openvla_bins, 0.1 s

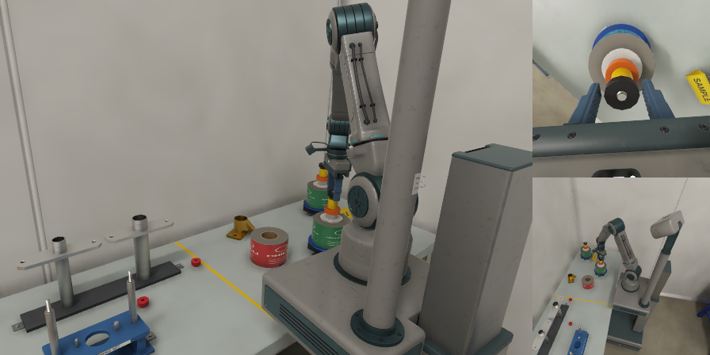R 214 51 1251, -4 94 33, -16 -33 93, 52. Base. Camera 654, 4 -94 -33

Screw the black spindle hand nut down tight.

129 128 128 130 88 114 120 128 128 128
